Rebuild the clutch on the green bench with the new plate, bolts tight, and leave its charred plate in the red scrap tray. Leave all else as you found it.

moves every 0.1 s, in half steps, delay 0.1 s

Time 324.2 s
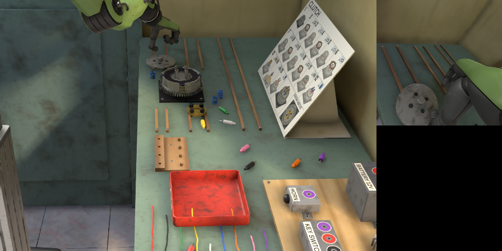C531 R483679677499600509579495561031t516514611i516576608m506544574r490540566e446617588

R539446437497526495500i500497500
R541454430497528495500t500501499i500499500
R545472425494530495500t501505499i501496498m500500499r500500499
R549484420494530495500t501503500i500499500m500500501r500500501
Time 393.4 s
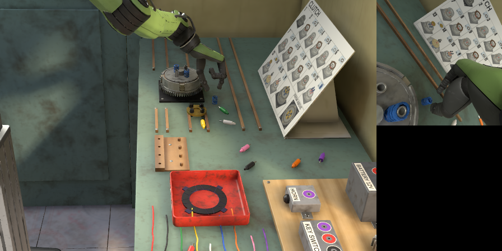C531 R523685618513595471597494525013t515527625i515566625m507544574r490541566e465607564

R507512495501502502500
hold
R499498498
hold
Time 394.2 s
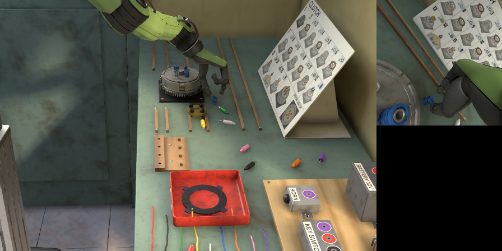C531 R524688617511595472597495523013t515527625i515566625m507544574r490541566e464608566

R500516500501502502500
R500518500502500503500
R500516500
R500512500499500503500
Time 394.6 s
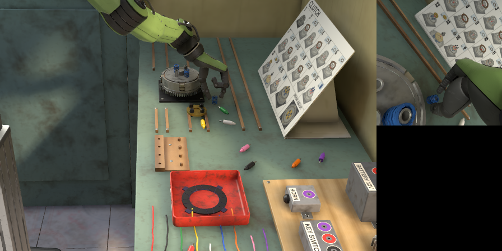C531 R524691617509596473597497523013t515527625i515566625m507544574r490541566e463609568

R500508500
hold
hold
hold
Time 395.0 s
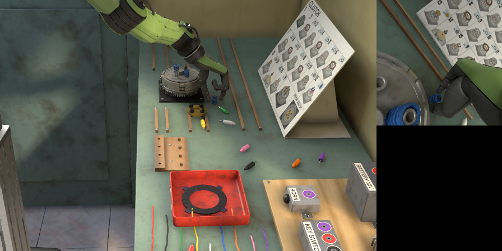C531 R524692617508596472597498522013t515527625i515566625m507544574r490541566e463609570

hold
Rt500505500i500496500
Rt500506500i500495500
Rt500503500i500497500
Rt501505499i501495499
Rt501509497i502491497m500499497r500500497
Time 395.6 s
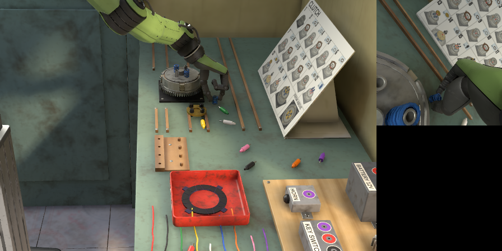C531 R524692617508596472597498522006t515532625i515562626m507544574r490541566e463609569

Rt501512496i502488496m500500497
R500498500m500500497r500500497
R500494500i501490497m500500497r500500497
R499488498501502497500t501510497m500500497
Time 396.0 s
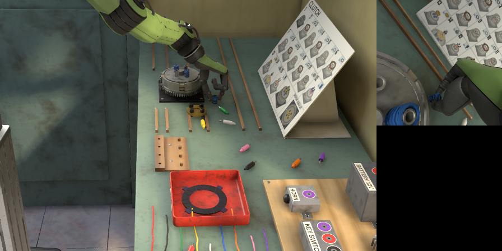C531 R524692617509596472597498522003t515534624i516560625m507544571r490541562e463609569

R497476499498506497500m500500497r500500497
R497466502497514495500m500500497r500500497
R490450507495528496500
R479436512494540495500m500500497r500501498
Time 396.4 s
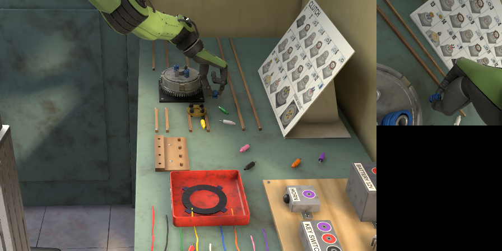C531 R523685617508595469599495512003t515534624i516560625m507544567r490541558e464608569

R465428519495548496500
R454428522498554497500m500500497r500501498
R439442528502554499500
R427456531503554501500
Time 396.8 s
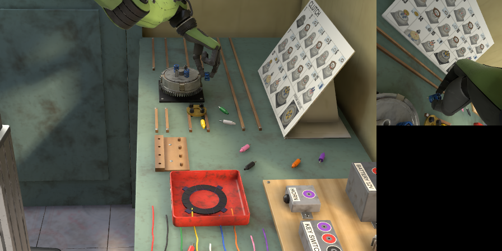C531 R516673621501594467598493481003t515534624i516560625m507544564r490542556e464607574

R419470534502550503500
R422478535502546503500
R434488528502538503500
R453496520501530502500
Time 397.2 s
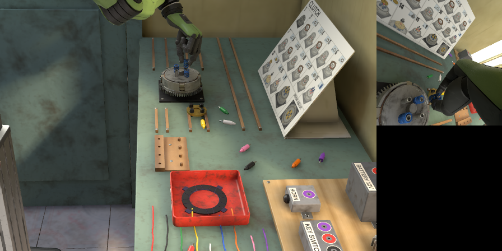C531 R500667628488595471586495449003t515534624i516560625m507544563r490542556e459609585

R474506511502520499500
R488514504502512499500
R497516499500506500500
R500512500
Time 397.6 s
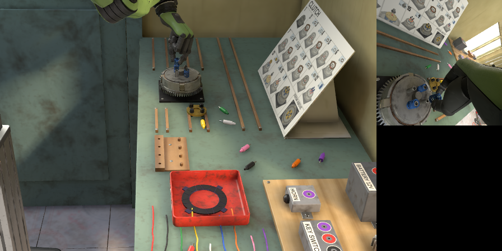C531 R494668630485595474578495438003t515534624i516560625m507544563r490542556e456610590

R501508502500502500500
hold
R498500501500500500500
hold
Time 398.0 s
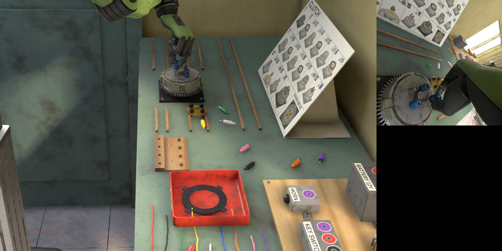C531 R495670630484595475577496437003t515534624i516560625m507544563r490542556e455610591

hold
R499502498
hold
R499504498502498499500
R497506499
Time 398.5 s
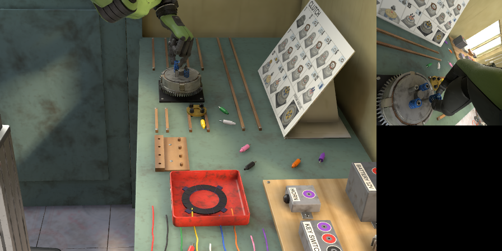C531 R494670630484595474577496437003t515534624i516560625m507544563r490542556e455610591

R497508499
R500508500
R500506500
R500504500500502500500
